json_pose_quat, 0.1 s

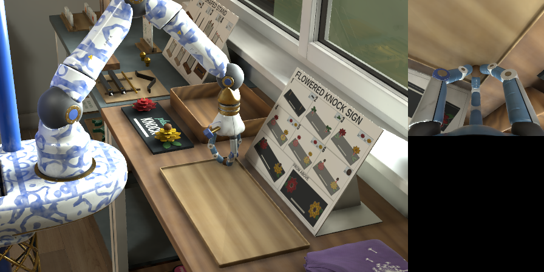R 512 -29 21, 0 0 -100, 1 100 0, 17, tips 0 -16 146, 15 8 146, -14 8 146. Base. Camera -149 -1531 930, 32 83 -46, 93 -36 2
{"arm": {"position": [0.512, -0.029, 0.021], "rotation": [0.001, 0.004, 1.000, 0.002], "gripper": 0.017, "thumb": [0.000, -0.016, 0.146], "index": [0.015, 0.008, 0.146], "middle": [-0.014, 0.008, 0.146]}, "base": [0.000, 0.000, 0.000]}

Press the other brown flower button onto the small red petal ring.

{"arm": {"position": [0.512, -0.029, 0.026], "gripper": 0.002, "thumb": [0.000, -0.002, 0.139], "index": [-0.004, -0.003, 0.134], "middle": [0.005, -0.002, 0.134]}}
